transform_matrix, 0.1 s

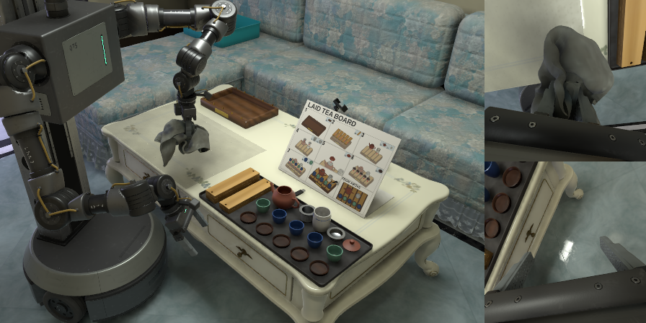R 558 -189 548, 47 14 -87, 13 -99 -9, 110. L 334 232 652, -5 -1 -100, 59 -81 -2, 26. Base. Camera 1032 -1146 1505, -28 79 -54, 94 33 0
right matrix: 0.872 0.130 0.473 0.558 0.069 -0.987 0.144 -0.189 0.485 -0.093 -0.869 0.548; gripper: 0.110
left matrix: 0.806 0.590 -0.049 0.334 0.590 -0.807 -0.006 0.232 -0.043 -0.024 -0.999 0.652; gripper: 0.026
base: 0.000 0.000 0.000

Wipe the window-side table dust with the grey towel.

right matrix: 0.871 0.130 0.473 0.558 0.069 -0.987 0.144 -0.189 0.486 -0.093 -0.869 0.548
left matrix: 0.822 0.569 -0.005 0.336 0.569 -0.822 0.001 0.209 -0.004 -0.003 -1.000 0.598; gripper: 0.018
